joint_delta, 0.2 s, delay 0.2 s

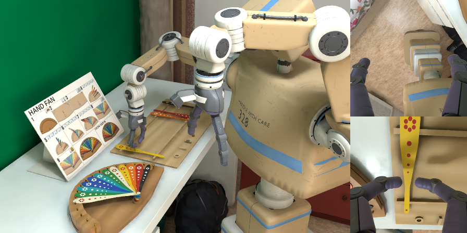R joints 102 81 -119 103 -70 -3 -109, 283 -519 770, 0 0 -100, -76 -64 0, 18, tips 0 -18 130, 0 17 131. L joints 164 0 -144 83 -53 77 -108, 373 168 1168, 0 0 -100, 0 -100 0, 126, tips 0 75 146, 0 -74 147. Torso joints 437. Base. Camera 815 900 1678, -39 -80 -46, -90 44 0

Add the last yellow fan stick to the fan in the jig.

R499496501500500500503499t500500500i500500500 B500500500
